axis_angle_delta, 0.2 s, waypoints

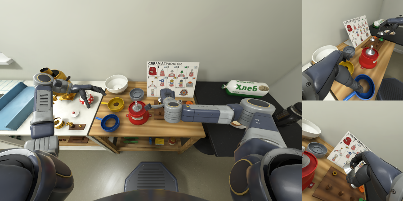R 501 -73 220, 38 -1 -92, 92 -1 38, 37, tips 15 21 124, 23 73 125, 6 72 125, -10 41 61, -21 40 55. L 488 331 229, -32 -48 -82, -83 55 0, 96, tips 15 12 123, 21 -106 124, 4 -106 125, -13 -107 122, -28 -104 102. Base. Head 0 52. Camera 109 1 711, 61 0 -79, 0 -100 0

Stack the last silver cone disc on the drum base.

right position: -0.1 5.2 -0.1; rotation: -0.09 -0.99 0.12 0.7; gripper: 2.2; thumb: 0.0 0.4 -0.1; index: 0.0 -0.2 0.0; middle: 0.0 -0.2 -0.1; ring: 0.0 0.0 0.0; little: 0.0 0.0 0.0
left position: 0.0 0.0 0.0; thumb: 0.0 0.0 0.0; index: 0.0 0.0 0.0; middle: 0.0 0.0 0.0
base: 0.0 0.0 0.0
head: 0.2 0.0
